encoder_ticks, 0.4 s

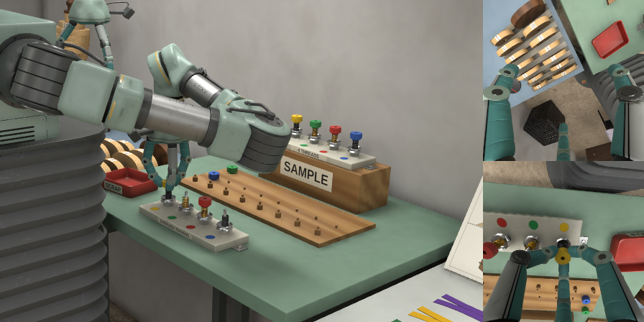R joints 68 34 -68 134 -151 140 158, 347 -129 68, 0 0 -100, 44 90 0, 17, tips 0 -17 146, 14 8 145, -14 9 146. L joints 121 51 -95 121 -104 119 -60, 382 232 260, 0 0 -100, 0 -100 0, 142, tips 0 82 147, 71 -41 147, -71 -41 147. Torso joints 302. Base. Camera -494 -1268 559, 64 70 -30, 75 -66 4
2827,2429,1270,3575,334,3639,3847,17,0,-17,146,14,8,145,-14,9,146,3423,2625,965,3419,866,3398,1368,142,0,82,147,71,-41,147,-71,-41,147,302,0,0,2048

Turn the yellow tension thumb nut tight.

2829,2432,1268,3576,339,3634,3833,4,0,-17,146,14,7,145,-14,8,146,3424,2625,965,3420,866,3398,1369,142,0,82,147,71,-41,147,-71,-41,147,302,0,0,2048
